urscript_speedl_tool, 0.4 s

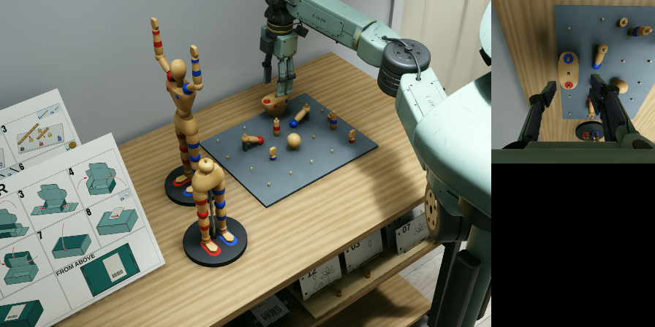R 32 941 1368, -8 99 -7, 58 -1 -81, 59. Base. Camera 1058, -3 66 75, 100 5 0

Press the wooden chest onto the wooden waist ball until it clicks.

speedl(in_tool([0.021, -0.018, 0.033, -0.01, 0.00, 0.03]), a=5)
rq_move(130)
set_base([0.000, 0.000, 0.000])
